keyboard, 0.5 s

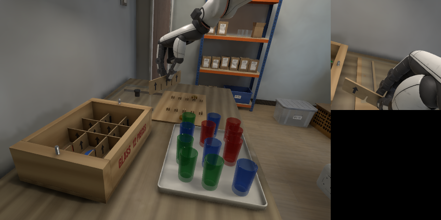R 17 189 714, -13 99 -7, -79 -6 61, 0, tips 21 57 176, 33 76 178, 8 77 178, -14 61 79, -31 59 72. Base. Camera 376, 2 42 91, 100 -6 0

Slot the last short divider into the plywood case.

> a34 s47 e9
